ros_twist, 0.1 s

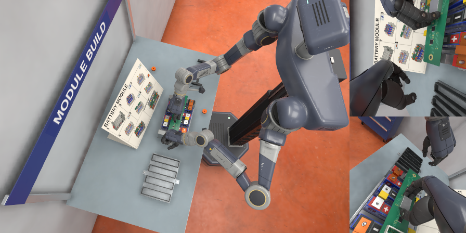R 446 73 150, 0 0 -100, 24 97 0, 27, tips 14 29 124, 23 71 125, 6 71 125, -10 43 56, -22 41 51. L 501 258 182, 43 42 -80, -70 71 0, 13, tips 16 -27 125, 15 -66 125, 6 -43 74, -10 -40 66, -21 -39 60. Base. Camera 510 481 1244, -4 -33 -94, -100 -3 5

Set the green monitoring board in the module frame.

right_twist: {linear: {x: -0.004, y: 0.003, z: -0.014}, angular: {x: -0.01, y: 0.01, z: -0.04}}
right_gripper: {position: 0.012}
right_thumb: {thumb_x: 0.000, thumb_y: 0.000, thumb_z: 0.000}
right_index: {index_x: 0.000, index_y: 0.000, index_z: 0.000}
right_middle: {middle_x: 0.000, middle_y: 0.000, middle_z: 0.000}
right_ring: {ring_x: 0.000, ring_y: 0.000, ring_z: 0.000}
right_little: {little_x: 0.000, little_y: 0.000, little_z: 0.000}
left_twist: {linear: {x: 0.000, y: 0.000, z: 0.000}, angular: {x: 0.00, y: 0.00, z: 0.00}}
left_gripper: {position: 0.013}
left_thumb: {thumb_x: 0.000, thumb_y: 0.000, thumb_z: 0.000}
left_index: {index_x: 0.000, index_y: 0.000, index_z: 0.000}
left_middle: {middle_x: 0.000, middle_y: 0.000, middle_z: 0.000}
left_ring: {ring_x: 0.000, ring_y: 0.000, ring_z: 0.000}
left_little: {little_x: 0.000, little_y: 0.000, little_z: 0.000}
cmd_vel: {linear: {x: 0.000, y: 0.000}, angular: {z: 0.00}}
